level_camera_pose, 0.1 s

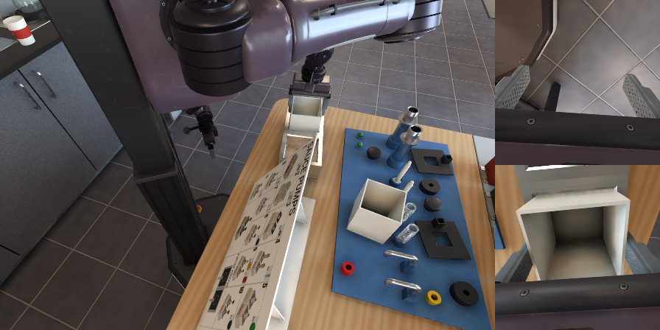R 178 581 691, 0 100 0, -98 0 20, 96. L -206 935 855, 0 100 0, -27 0 96, 110. Base. Camera 1478, -2 78 62, 100 3 0
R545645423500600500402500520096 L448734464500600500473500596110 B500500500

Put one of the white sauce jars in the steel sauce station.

R545645423500600500402500520110
